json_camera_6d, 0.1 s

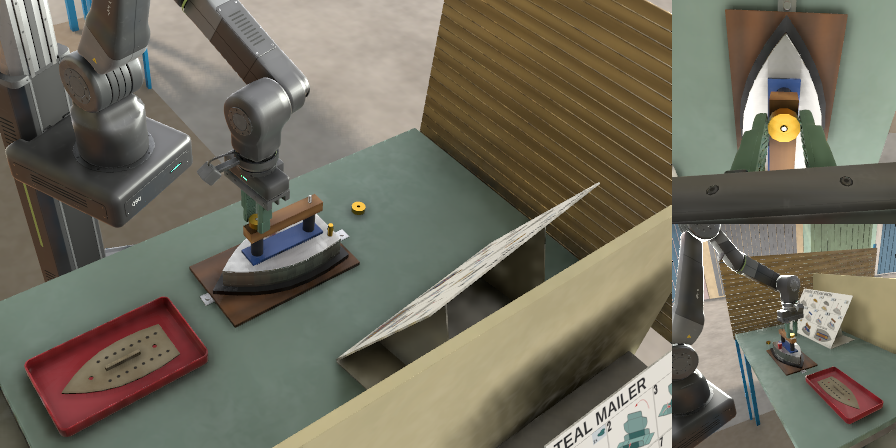R -134 -8 1272, -7 71 70, -69 -54 48, 27. Base. Camera 1036, 7 -71 -70
{"arm": {"position": [-0.134, -0.008, 1.272], "rotation": [-0.722, 0.448, -0.527, -0.688, -0.542, 0.483], "gripper": 0.027}, "base": [0.000, 0.000, 0.000]}

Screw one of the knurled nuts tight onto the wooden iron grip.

{"arm": {"position": [-0.134, -0.008, 1.271], "rotation": [-0.722, 0.448, -0.528, -0.689, -0.542, 0.482], "gripper": 0.040}, "base": [0.000, 0.000, 0.000]}
